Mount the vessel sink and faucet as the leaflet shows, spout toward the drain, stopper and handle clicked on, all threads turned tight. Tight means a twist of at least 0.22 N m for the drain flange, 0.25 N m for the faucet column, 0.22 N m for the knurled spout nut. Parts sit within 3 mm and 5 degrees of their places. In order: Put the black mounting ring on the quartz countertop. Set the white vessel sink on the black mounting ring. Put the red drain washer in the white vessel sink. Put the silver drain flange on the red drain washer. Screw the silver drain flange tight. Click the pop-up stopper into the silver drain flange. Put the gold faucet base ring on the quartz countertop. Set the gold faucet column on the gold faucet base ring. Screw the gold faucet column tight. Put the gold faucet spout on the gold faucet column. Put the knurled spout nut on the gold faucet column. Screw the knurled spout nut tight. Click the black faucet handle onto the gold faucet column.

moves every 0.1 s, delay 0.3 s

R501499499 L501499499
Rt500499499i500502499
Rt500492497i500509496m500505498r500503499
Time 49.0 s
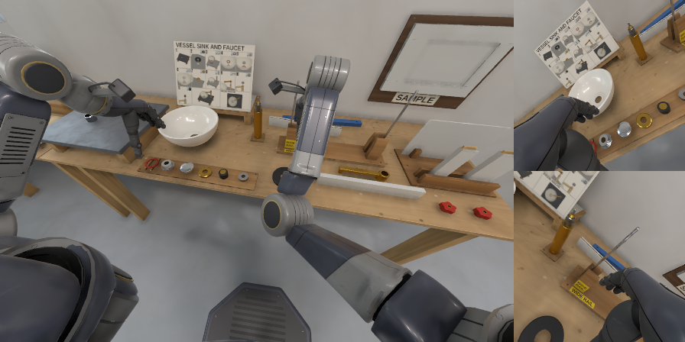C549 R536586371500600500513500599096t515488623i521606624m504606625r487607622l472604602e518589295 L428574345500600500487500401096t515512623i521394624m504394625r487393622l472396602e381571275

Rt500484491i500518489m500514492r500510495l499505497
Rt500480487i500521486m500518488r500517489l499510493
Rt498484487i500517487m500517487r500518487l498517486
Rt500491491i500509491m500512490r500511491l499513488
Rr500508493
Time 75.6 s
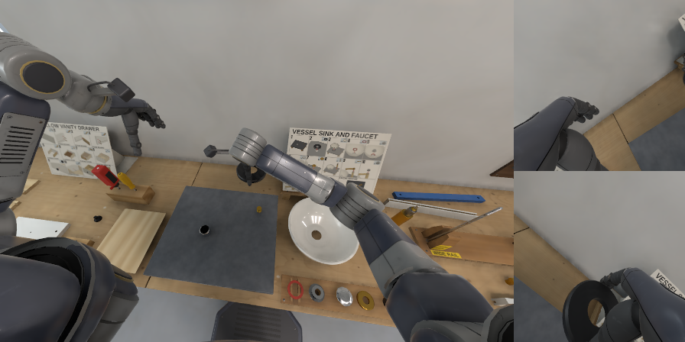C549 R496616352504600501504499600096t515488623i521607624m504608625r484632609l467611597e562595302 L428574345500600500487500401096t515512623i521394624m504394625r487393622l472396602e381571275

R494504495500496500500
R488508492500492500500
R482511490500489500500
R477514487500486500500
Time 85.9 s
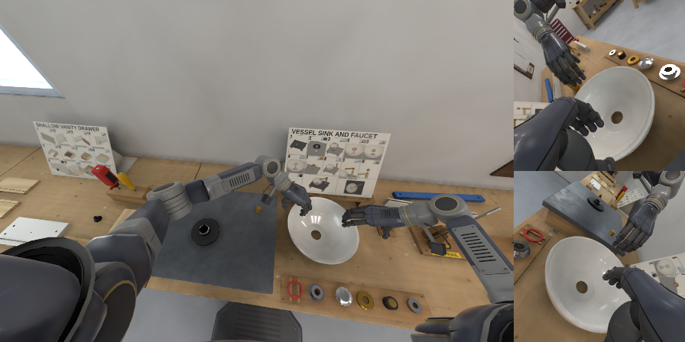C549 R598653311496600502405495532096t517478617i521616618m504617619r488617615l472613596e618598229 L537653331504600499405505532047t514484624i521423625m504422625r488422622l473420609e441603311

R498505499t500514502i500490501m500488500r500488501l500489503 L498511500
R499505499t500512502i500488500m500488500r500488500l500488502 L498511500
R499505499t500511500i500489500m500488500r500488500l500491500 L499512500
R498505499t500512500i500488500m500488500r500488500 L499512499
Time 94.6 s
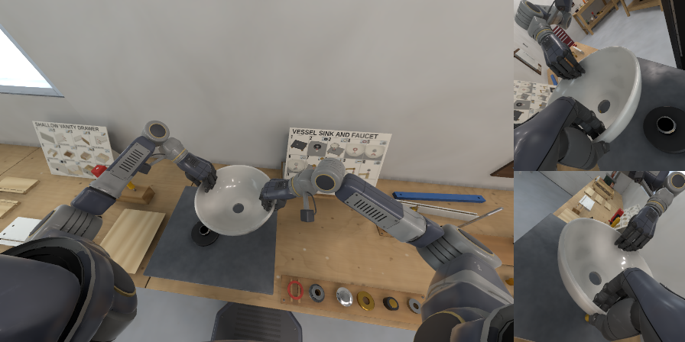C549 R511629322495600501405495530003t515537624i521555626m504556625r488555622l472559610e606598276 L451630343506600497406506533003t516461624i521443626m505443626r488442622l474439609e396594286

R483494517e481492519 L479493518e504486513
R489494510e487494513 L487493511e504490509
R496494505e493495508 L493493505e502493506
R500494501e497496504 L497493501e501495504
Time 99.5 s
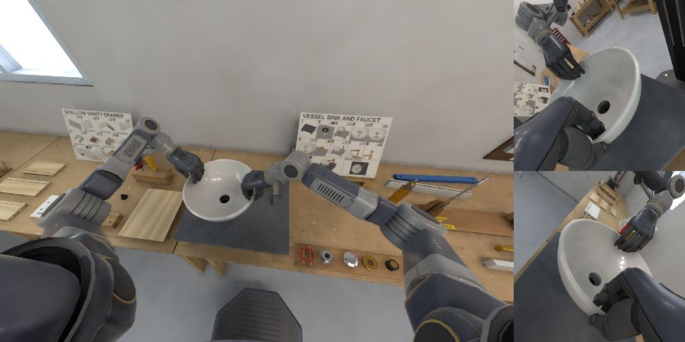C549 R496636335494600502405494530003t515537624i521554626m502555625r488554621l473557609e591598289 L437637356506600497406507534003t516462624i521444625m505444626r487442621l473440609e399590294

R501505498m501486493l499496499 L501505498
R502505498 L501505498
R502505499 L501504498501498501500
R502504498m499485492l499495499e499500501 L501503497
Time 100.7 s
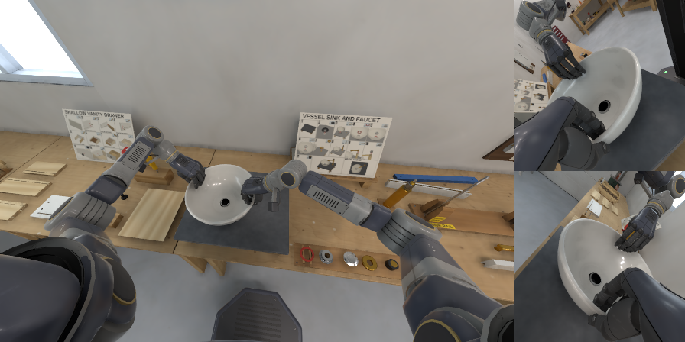C549 R496645335494600502405494530003t516536624i521554626m505554625r488554621l473557609e590601287 L437645356506600498406506533003t516462624i521444625m505444626r488443621l474440609e401593294

Rt500499500i502502500m500502500r500502500l500502500 Lt500501500i499499500m500498500r500498500l500498500
Rt501498500i503503500m500503500r500503500l500503500 Lt499502500i497497500m500497500r500497500l500497500
Rt500498499i501503499m501504500r500504499 Lt500502500i499496500m500496500r500496500l499495500
Rt500494499i501509499m500508500r500508500l499509500 L500501499500500500500t500507500i499493500m500492500r500492500l499492500
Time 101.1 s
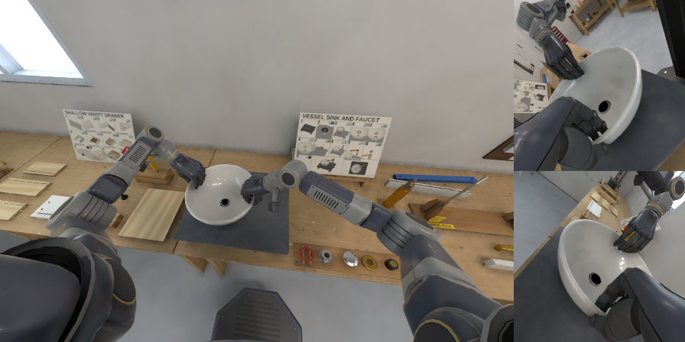C549 R495645336493600503405493530006t515534625i518555626m505555625r488555622l473557609e589602288 L437645356506600498406506534006t516464624i524444626m505444626r488443621l474440609e401593295

Rt500486499i501515499m500515500r500512500l500512500 Lt500514500i500483499m500484499r500484501l499486501
Rt500485500i500517500m499516500r500517501l499517500 Lt500516500i499483499m500484499r499483501l500487500
Li499489499r499490500l500491500
Rr500508500l500507500 Li499497500m500496500r499497500l500497500
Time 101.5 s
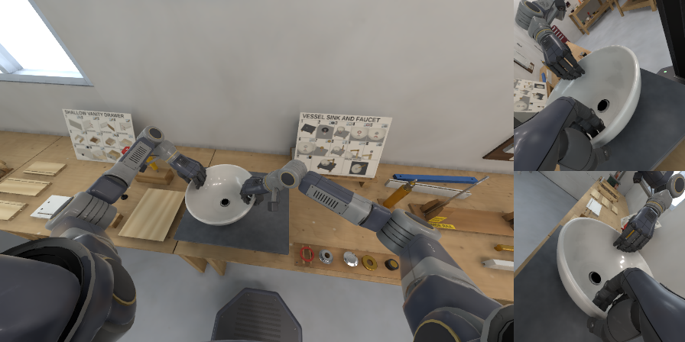C549 R496645336494600502405494531017t515530624i521561625m505562625r488561621l473564609e590602287 L436646356506600498406506534017t516469624i521437626m505437626r488436621l473432609e401593295

Rt500499500i500502500m500502500
R501499499
hold
hold
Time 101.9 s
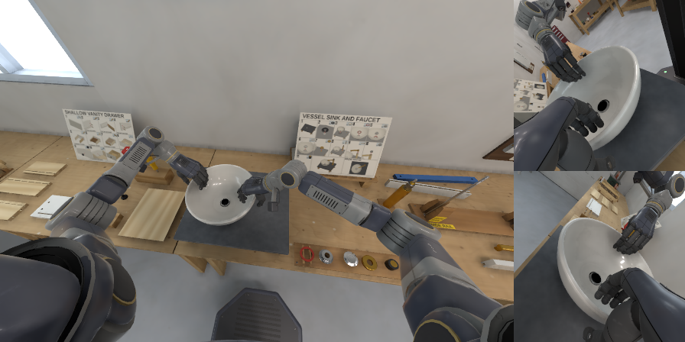C549 R496645336494600502405494531044t515517624i521576625m504576625r488577621l473579609e590602288 L437646356506600498406506534045t515483624i521423625m504423625r487423622l473421609e401593295

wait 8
R501497499 L501497499
R501494499 L501493499e499494503
R501488498500499500500 L501487498e497492503
R502482497 L500480498
R507479494500499500500 L500472495500500501500
R516480490500497499500e514490498 L500466491
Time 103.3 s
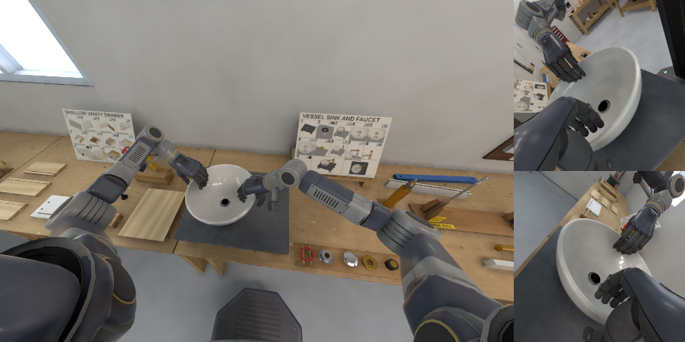C549 R496644336494600502405494531044t515517624i521576625m504576625r488577621l473579610e590601288 L437644356506600498406506534045t515483624i521424625m504423625r487423622l473421609e401592295

R526484484500494499500e521493490 L500464484501500502500
R536491477499492499500e525499479 L499467475501500503500
R542496473499491499500e528503471 L498474468
R544499472500490499500e528503468 L497484466500500502500e482494476
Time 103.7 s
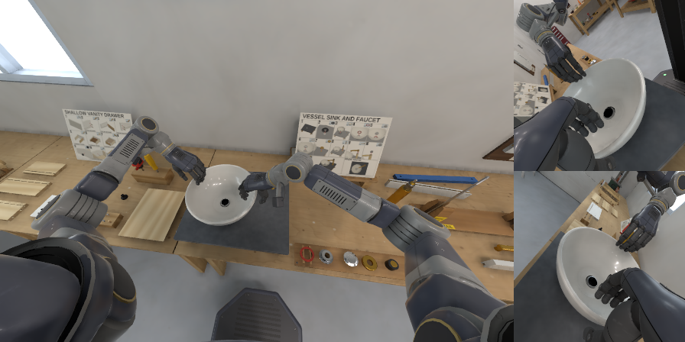C549 R499636334495600502404494528044t515517624i521576625m504576625r488577621l473579610e593598288 L436633354505600498406505534045t515483624i521424625m504423625r487423622l473421609e398589293

R545501472499489499500e526502466 L497492470500500502500e483491478
R545501472499489499500e523501464 L498497479e490495484
R542507474499490499500e518502465 L499500488500500501500
R538516476499490499500e513504467 L500500495
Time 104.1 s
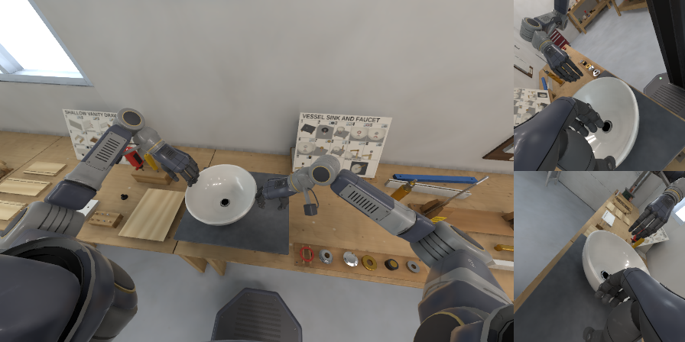C549 R516633323496600502401496515044t515517624i521576625m504576625r488577621l473579610e605598276 L435622343501600500406501534045t515483624i521424625m504423625r487423622l473421609e389587284

R533526479499490499500 L501499498500500500500
R528535482500490498500
R525541484500490498500 L500500499
R523544485500489499500
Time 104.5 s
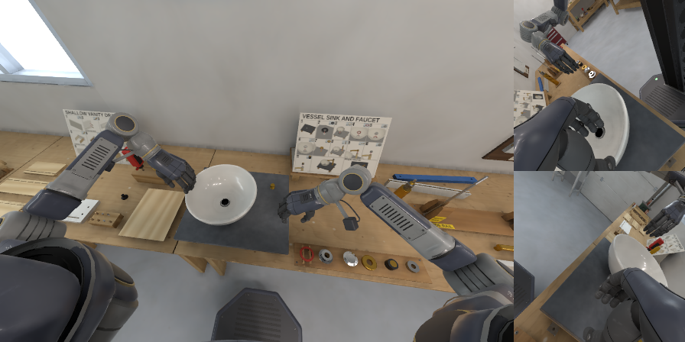C549 R534637312497600500400497500044t515517624i521576625m504576625r488577621l473579610e614600260 L434622337499600500406499534045t515483624i521424625m504423625r487423622l473421609e386586279

R521543486500490499500e499506488
R519538488500492498500
R515529491500493499500
R509519493500495500500
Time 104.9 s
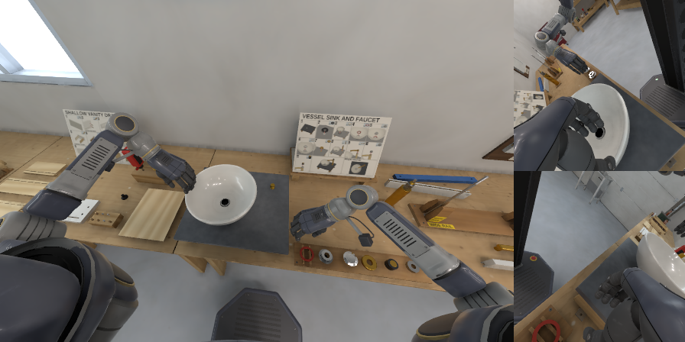C549 R546655305499600500401499484044t515517624i521576625m504576625r488577621l473579610e614605249 L434622337499600500406500534045t515483624i521424625m504423625r487423622l473421609e386586279

R505510495 L500499499
hold
R501500499500500499500
hold
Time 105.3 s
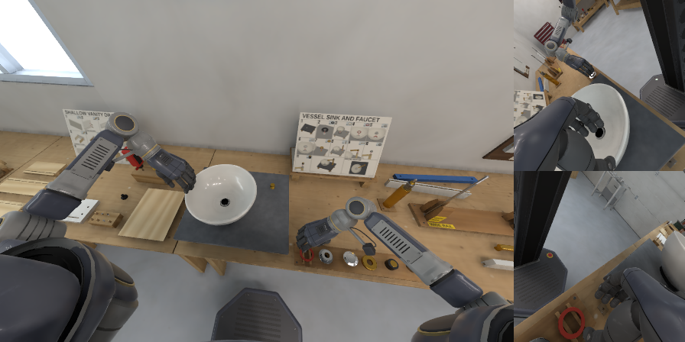C549 R552668301500600500404500474044t515517624i521576625m504576625r488577621l473579610e613606246 L434622337499600500406500534045t515483624i521424625m504423625r487423622l473421609e386586279

hold
hold
hold
R499500500 L499500499
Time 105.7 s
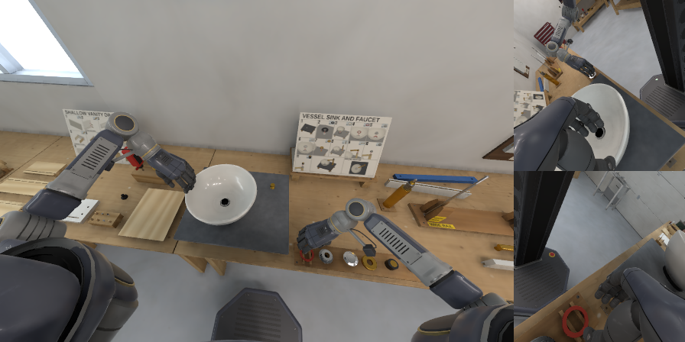C549 R553669301500600500404500473044t515517624i521576625m504576625r488577621l473579610e613606245 L434621337499600500406500534045t515483624i521424625m504423625r487423622l473421609e386586279

hold
L500500499
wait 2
Rt500499500i500501500
Rt499493502i501509502m500505501r500494498l500499500
Rt499483501i502519501m500515501r500478488l502484497
Rt500476499i502521500m501524501r501467468l506465482
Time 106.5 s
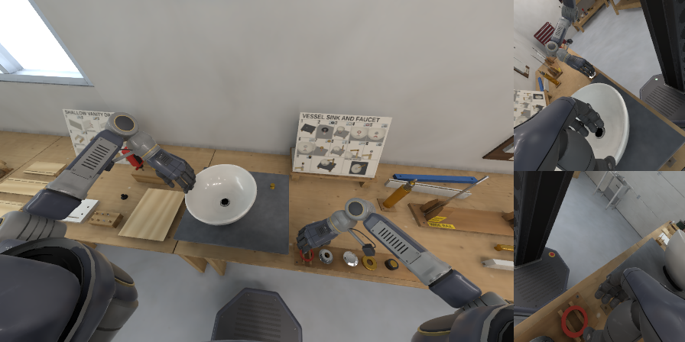C549 R553669301501600500404501473044t515517624i521576625m504576625r488577621l473579610e613606246 L434622337499600500406500534045t515483624i521424625m504423625r487423622l473421609e386586279

Rt500478497i502520497m502524499r502472453l506463460
Rr501486463l503479457
Rt500494499l501495471
Rr501500496l500500490
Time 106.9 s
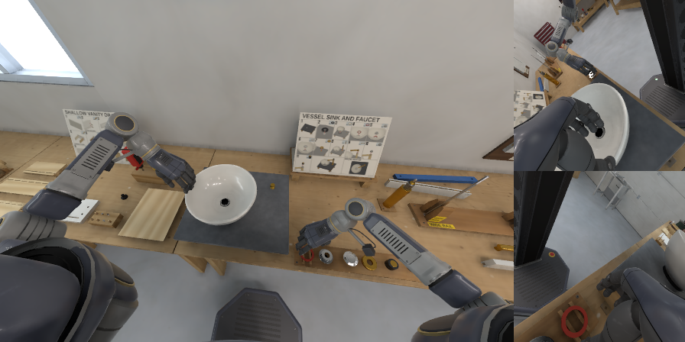C549 R553669301501600500404500473084t515497625i523598626m505596627r489547598l478551599e613606246 L434622337499600500406500534045t515483624i521424625m504423625r487423622l473421609e387586279

Rr501500498l501500498
Rr501500498l500500498
R500501499t500509501i500489501m500491500r500500496l500501498
R500503499t500514501i500485501m500488500
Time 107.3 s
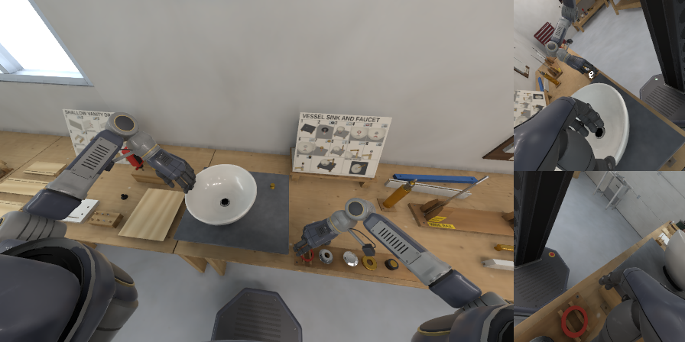C549 R553669301501600500404500473096t515487623i524606624m506606625r490540570l479538562e613606246 L434622337499600500406500534045t515483624i521424625m504423625r487423622l473421609e386586279

R500507499t500514501i500486500m500488500
R500511499i500495500m500495500
R500513499i500497500m500495500
R500513499m500499500
R500513499t500510500i500491500m500489499r500501498l500500499
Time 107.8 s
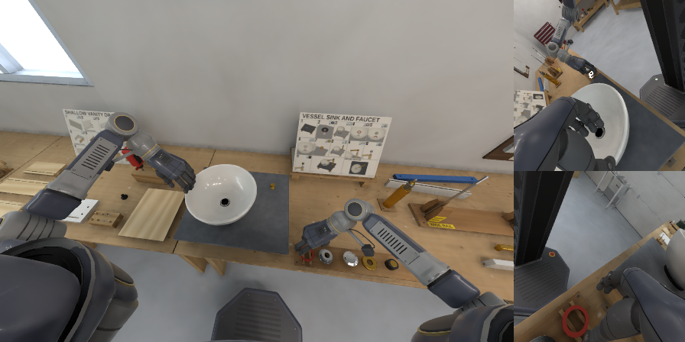C549 R553670301501600500404501473078t515500626i523591625m506595625r490540566l479539560e612607246 L434622337499600500406500534045t515483624i521424625m504423625r487423622l473421609e386586279

R501514499501500501500t500501500i501500500m500498500r500501500l501500500
R501515499i500502500
R501516499r500500501e496503504
R500517499500499500500m500501500
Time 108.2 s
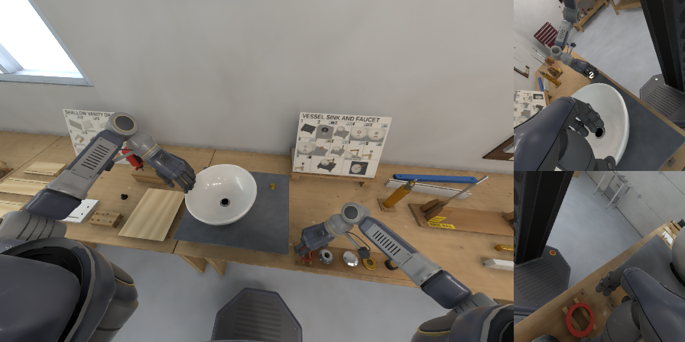C549 R553676301501600500404500473071t515504624i523589625m506591625r490540566l479539560e611609246 L434622337499600500406500534045t515483624i521424625m504423625r487423622l473421609e386586279

R500518500
R500515499
R500509499
hold
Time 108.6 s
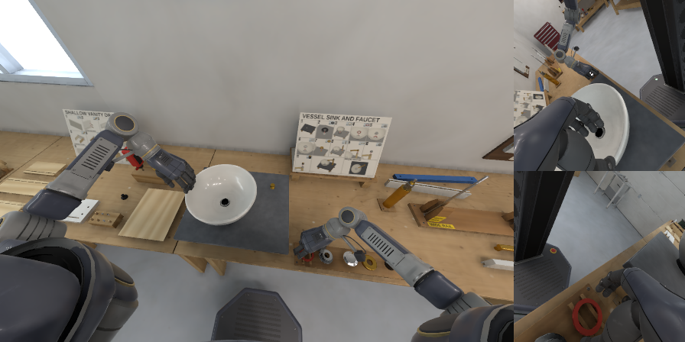C549 R553684301500600500404500473069t515505624i523589625m506589625r490540566l479539560e609611246 L434622337499600500406500534045t515483624i521424625m504423625r487423622l473421609e386586279

R500500499
hold
hold
Rt500505500i500495500m500495500
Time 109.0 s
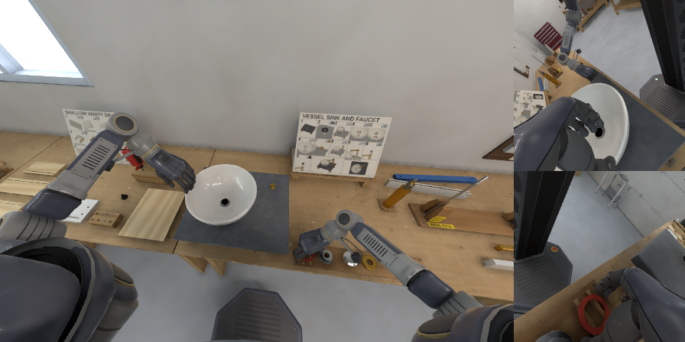C549 R553689301500600500404500473069t515505624i523589625m506589625r490540566l479539560e607613247 L434622337499600500406500534045t515483624i521424625m504423625r487423622l473421609e387586279

hold
Ri500495500m500495500
Rt500504500i500495500m500495500
Rt500504500i500495500m500495500
Rt500504500i500495500m500495500
Rt500499500i500495500m500495500
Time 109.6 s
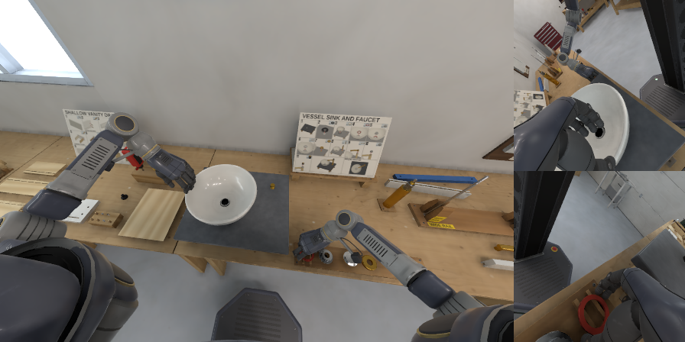C549 R553689301500600500404500473060t515509624i523584625m506584625r490540566l479539560e607613246 L434622337499600500406500534045t515483624i521424625m504423625r487423622l473421609e387586279

Rt500502500i500499500m500499500
Rt501508500i500498500m500499500r500500498l500500498
Rt501514499i500497500m500498499r500500497l500500497
R501498499m500496499
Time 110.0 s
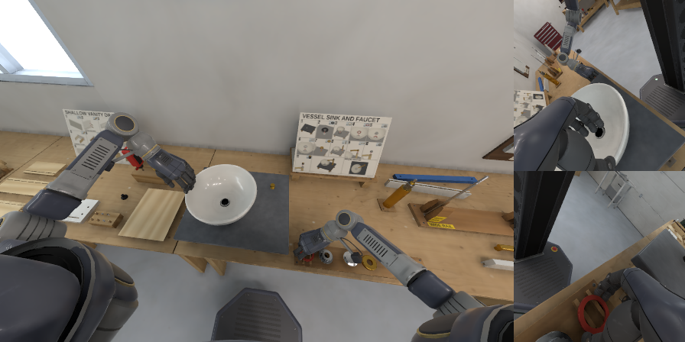C549 R553689301500600500404500473054t515510625i524579625m506579625r490540566l479539560e607613246 L434622337499600500406500534045t515483624i521424625m504423625r487423622l473421609e387586279

R501495499t500512498i499493499m500493498r500500497l501500497
R500489499t500512499i499492499m500493499r500500497
R500482499r500500497l501501498
R500480499r500500497l500500498
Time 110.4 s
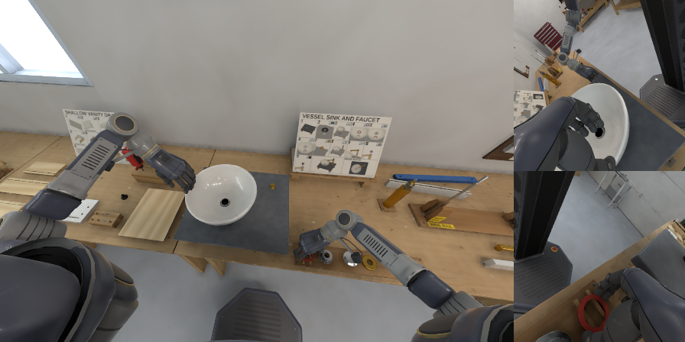C549 R553688301500600500404500473052t515513624i524580626m506580625r490540564l479539557e607613246 L434622337499600500406500534045t515483624i521424625m504423625r487423622l473421609e387586279

R500483499
R501488499r500501497l500500498
Rt501511498i500494499m500494499l500501498
Rt501507499i500494500m500494500
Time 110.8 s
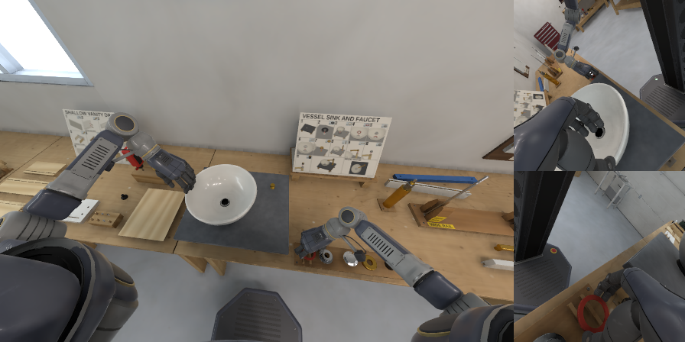C549 R553682301500600500404500473052t515512624i524579625m506579625r490540560l479540555e609611246 L434622337499600500406500534045t515483624i521424625m504423625r487423622l473421609e386586279

Rt500500501i501497501m500497501r499499508l500499507
Rt499499502i501498501m500497501
Rt499500501i500497500m500496500
Rt499503500i500495500m500496500
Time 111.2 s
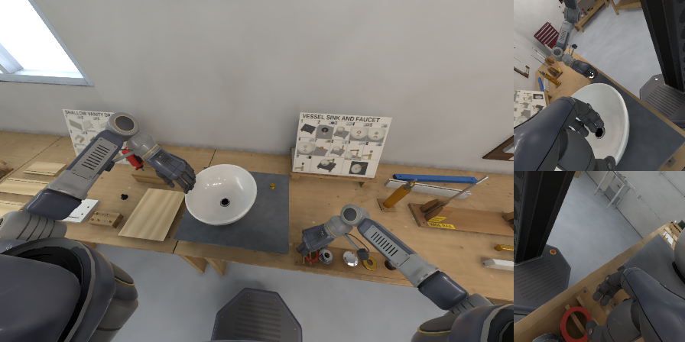C549 R553679301500600500404500473028t516527623i523570624m506570624r491541558l479540552e610610245 L434622337499600500406500534045t515483624i521424625m504423625r487423622l473421609e386586279

Rt500505500i500495500m500496500
Ri500496500m500496500
Rt500504500i500495500m500496500
Rt500504500i500495500m500496500
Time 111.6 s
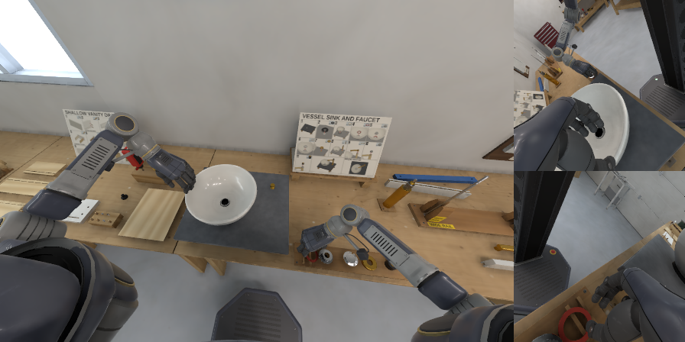C549 R553679301500600500404500473024t515527624i524566625m506566625r490540566l479539560e610610245 L434622337499600500406500534045t515483624i521424625m504423625r487423622l473421609e387586279

Rt500504500i500495500m500496500
Rt500504500i500495500m500496500
Rt500504500i500495500m500496500
Rt500505500i500495500m500496500
